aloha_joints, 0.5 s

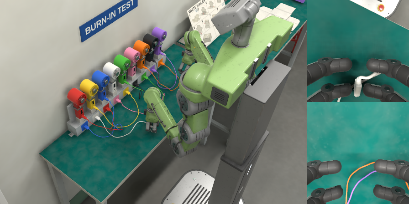R joints 23 -18 54 78 118 150 6, 424 -341 110, 0 0 -100, 0 100 0, 38, tips 19 -27 130, 18 27 130, -18 27 130, -18 -28 130. L joints -23 -9 12 102 131 137 85, 369 62 10, -5 -3 -100, -39 92 -1, 16, tips 18 17 130, 18 -15 130, -18 -15 130, -18 15 130. Torso joints 760. Base. Camera -345 1065 1531, 40 -55 -73, -79 -61 3
[-0.405, -0.150, 0.217, 1.772, 2.285, 2.390, 1.489, 0.13, 0.018, 0.017, 0.130, 0.018, -0.015, 0.130, -0.018, -0.015, 0.130, -0.018, 0.015, 0.130, 0.396, -0.312, 0.941, 1.357, 2.060, 2.621, 0.097, 0.30, 0.019, -0.027, 0.130, 0.018, 0.027, 0.130, -0.018, 0.027, 0.130, -0.018, -0.028, 0.130, 0.760, 0.000, 0.000, 0.000]

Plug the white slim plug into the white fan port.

[-0.404, -0.147, 0.202, 1.767, 2.309, 2.354, 1.510, 0.05, 0.018, 0.012, 0.131, 0.018, -0.010, 0.131, -0.018, -0.011, 0.131, -0.018, 0.010, 0.131, 0.396, -0.311, 0.941, 1.356, 2.060, 2.621, 0.098, 0.30, 0.019, -0.027, 0.130, 0.018, 0.027, 0.130, -0.018, 0.028, 0.131, -0.018, -0.027, 0.130, 0.760, 0.000, 0.000, 0.000]
